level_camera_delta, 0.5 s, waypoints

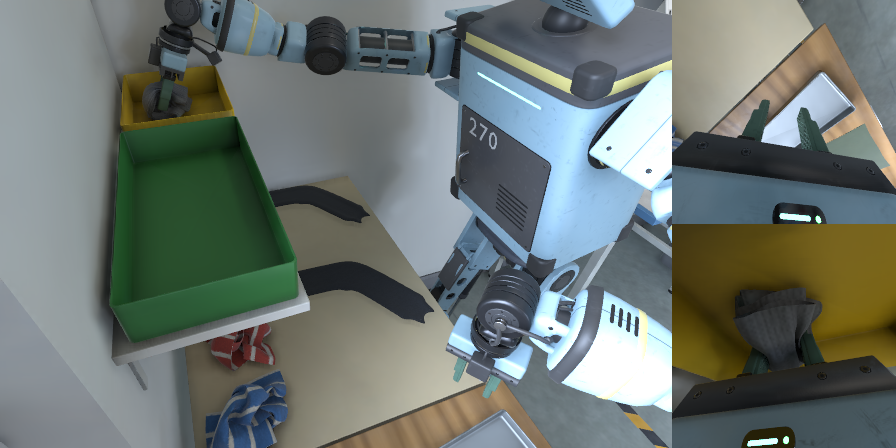R -389 391 884, -39 91 -16, 36 -2 -93, 36. L 241 641 347, 1 100 0, 83 -1 -55, 40. Base. Camera 1553, 1 65 76, 100 -1 0

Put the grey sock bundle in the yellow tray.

R500500500500500500513 L500500500 B500500500
